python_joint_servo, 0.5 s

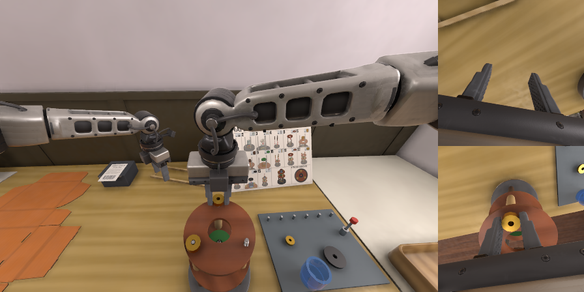R joints 112 3 -100 99 -69 79 -103, 340 67 264, 1 0 -100, 25 -97 0, 27. L joints 105 54 -119 90 -81 73 3, 480 320 161, 0 0 -100, -50 -87 0, 58. Torso joints 457. Base. Camera 127 19 551, 82 18 -54, 21 -98 0
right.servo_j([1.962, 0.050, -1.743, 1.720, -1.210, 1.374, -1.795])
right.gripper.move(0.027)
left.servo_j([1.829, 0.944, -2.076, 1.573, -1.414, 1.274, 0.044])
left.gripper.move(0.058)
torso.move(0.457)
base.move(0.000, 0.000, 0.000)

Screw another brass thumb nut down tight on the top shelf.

right.servo_j([1.964, 0.046, -1.757, 1.723, -1.210, 1.360, -1.694])
right.gripper.move(0.019)
